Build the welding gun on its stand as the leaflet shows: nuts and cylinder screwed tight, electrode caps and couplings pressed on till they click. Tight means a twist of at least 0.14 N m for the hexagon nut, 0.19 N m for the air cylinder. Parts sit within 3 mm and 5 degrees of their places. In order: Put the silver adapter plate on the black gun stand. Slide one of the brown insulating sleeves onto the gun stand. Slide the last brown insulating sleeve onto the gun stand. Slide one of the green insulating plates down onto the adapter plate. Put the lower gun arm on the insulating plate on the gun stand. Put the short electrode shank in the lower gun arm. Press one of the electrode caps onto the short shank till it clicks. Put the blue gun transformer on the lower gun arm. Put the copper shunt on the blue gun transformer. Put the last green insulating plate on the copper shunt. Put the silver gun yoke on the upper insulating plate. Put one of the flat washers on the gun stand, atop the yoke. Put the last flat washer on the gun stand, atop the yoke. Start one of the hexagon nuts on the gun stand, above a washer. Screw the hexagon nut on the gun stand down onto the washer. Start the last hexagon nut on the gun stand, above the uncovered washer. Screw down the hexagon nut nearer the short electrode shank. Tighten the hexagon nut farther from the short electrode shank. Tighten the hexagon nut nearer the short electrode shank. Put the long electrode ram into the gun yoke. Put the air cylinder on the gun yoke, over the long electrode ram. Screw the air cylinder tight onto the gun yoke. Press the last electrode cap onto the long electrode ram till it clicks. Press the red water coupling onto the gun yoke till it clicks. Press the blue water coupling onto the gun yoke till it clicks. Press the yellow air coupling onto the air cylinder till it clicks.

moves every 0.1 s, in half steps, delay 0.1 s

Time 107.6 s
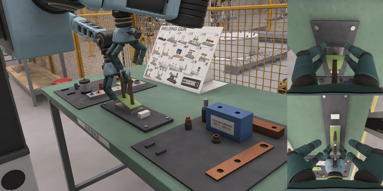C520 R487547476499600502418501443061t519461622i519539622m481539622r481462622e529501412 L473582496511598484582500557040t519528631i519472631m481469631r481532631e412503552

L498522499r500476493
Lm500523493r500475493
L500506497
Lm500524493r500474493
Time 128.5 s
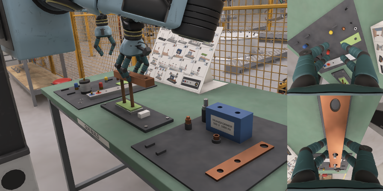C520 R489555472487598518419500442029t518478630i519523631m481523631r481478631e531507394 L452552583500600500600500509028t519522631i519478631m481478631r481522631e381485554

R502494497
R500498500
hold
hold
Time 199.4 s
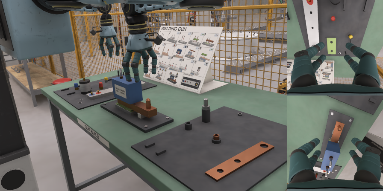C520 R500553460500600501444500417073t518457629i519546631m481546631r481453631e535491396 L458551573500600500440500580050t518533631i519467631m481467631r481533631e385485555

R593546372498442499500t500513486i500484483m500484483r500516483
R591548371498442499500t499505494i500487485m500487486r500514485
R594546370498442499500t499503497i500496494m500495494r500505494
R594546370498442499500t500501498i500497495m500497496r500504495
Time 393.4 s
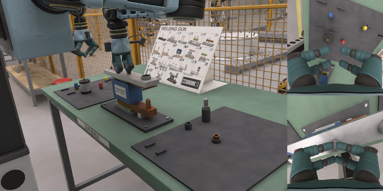C520 R482556475500600500527500404003t519490609i519509609m481505607r481495607e529498415 L432552554500600500564500577018t519517609i519483609m481484609r481517609e357486542

Rt500511491i500484487m500489490r500511490
hold
Rt500512491i500483486m500488489r500512489
hold
Rt500512490i500482485m500487488r500513488
hold
Rt500513489i500482483m500486487r500514487
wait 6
R501500496500504500500
R500500497500516500500
R499500502500532500500
R499500502500542500500
R499500504500548500500
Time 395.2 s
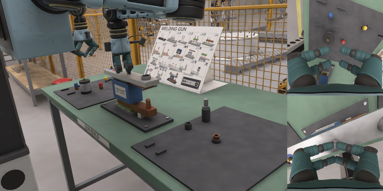C520 R481556475500600500520500402003t519490609i519509609m481505606r481495607e529498415 L432552555500600500564500577018t519517609i519483609m481484609r481517609e357486542

R500500503500548500500
R500500503500550500500
R502500504500550500500
R502500504500550500500
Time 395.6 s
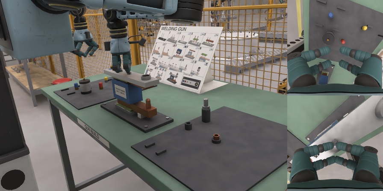C520 R481556477500600500493500400003t519490609i519509609m481505606r481495607e528499416 L432552555500600500564500577018t519517609i519483609m481484609r481517609e357486542

R503500502502550501500
R503500502502550501500
R506500502500550500500
R507500500500546500500
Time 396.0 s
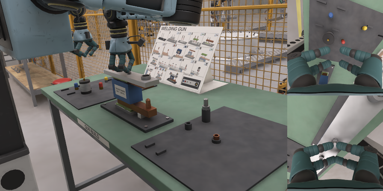C520 R481556478500600500469500405004t519490609i519510609m481505606r481495607e528501417 L432552555500600500564500577018t519517609i519483609m481484609r481517609e357486542

R507500497500534500500
Rt500511491i500485487m500489491r500511491
Rt500504497i500494496m500496497r500504497
Rt500499500i500501500m500501500r500499500
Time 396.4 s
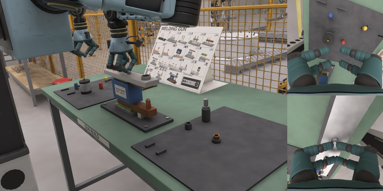C520 R481556480500600500448500415004t519490609i519510610m481505607r481495607e527501417 L432552555500600500564500577018t519517609i519483609m481484609r481517609e357486542

Rt500496500i500504500m500503500r500497500
Rt500494500i500506500m500505500r500495500
Rt500492500i500507500m500509501r500491501
Rt500495499
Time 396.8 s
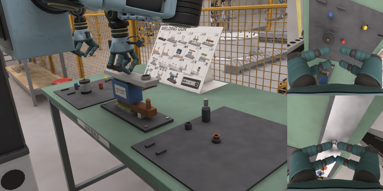C520 R482556478500600500446500416010t519486609i519512610m481508607r481492607e528502417 L432551554500600501564500576018t519517609i519483609m481484609r481517609e357486542

Rt500499499m500507501r500494501
Rt500501500m500504501
Rr500498501
hold
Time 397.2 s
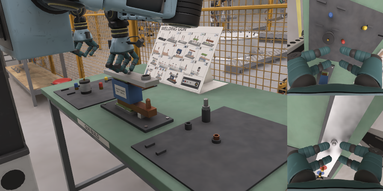C520 R482556479500600500446500416019t519482609i519517610m481516608r481484608e528502417 L432552555500600500564500577018t519517609i519483609m481484609r481517609e357486542

hold
R500500497
hold
hold
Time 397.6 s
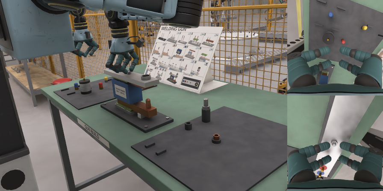C520 R482556479500600500446500416019t519483609i519517610m481517609r481483609e528502417 L432552554500600500564500577018t519517609i519483609m481484609r481517609e357486542

R500470497
R500446497
R500448497
hold
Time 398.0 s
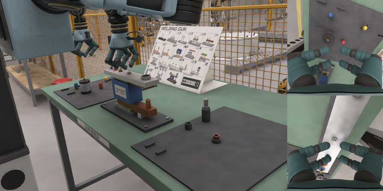C520 R482550479500600500446500416019t519483609i519517610m481517609r481483609e528500417 L432552554500600500564500577018t519517609i519483609m481484609r481517609e357486542

hold
hold
hold
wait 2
Rt500499502i500502502m500502503r500498502
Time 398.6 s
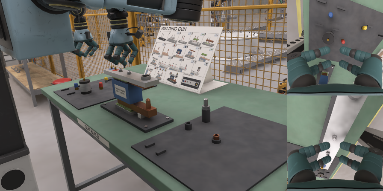C520 R482548479500600500446500416019t519483609i519517610m481517609r481483609e528498418 L432552554500600500564500577018t519517609i519483609m481484609r481517609e357486542

Rt500489513i500512513m500512514r500488513
R500498497t500473521i500530522m500530522r500470522
Rt500461519i500542519m500542519r500458519
Rt500463510i500537511m500538511r500462511
Ri500522503m500522503r500477503
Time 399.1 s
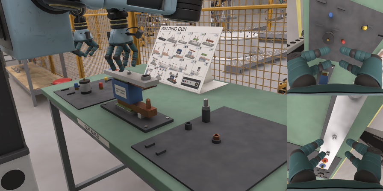C520 R482548479500600500446500416067t519458630i519541629m481541629r481460629e528498418 L432552554500600500564500577018t519517609i519483609m481484609r481517609e357486542

Rt500489499i500512499m500512499r500488499
Rr500495499
hold
R505490493
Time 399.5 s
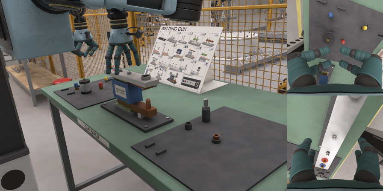C520 R482548479500600500446500416112t519434631i519565631m481564631r481436631e528498418 L432552554500600500564500577018t519517609i519483609m481484609r481517609e357486542

R515470489501504498500
R546464476501508498500t500512500i500488500m500488500r500512500
R586474458500516500500
R620490441500522500500t500511500i500489500m500489500r500512500
